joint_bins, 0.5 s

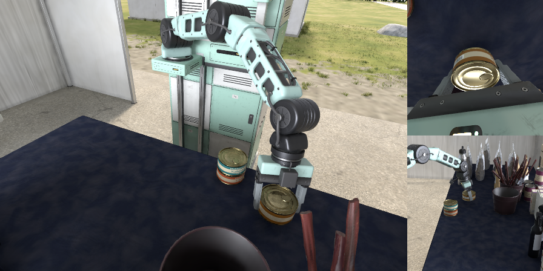R joints -54 71 -8 48 -1 47 33, 716 433 61, 26 10 -96, -34 94 0, 86. Torso joints 640. Camera 1093 390 491, -76 -32 -57, -41 91 4

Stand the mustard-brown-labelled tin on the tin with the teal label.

121 59 124 243 125 82 127 175 128
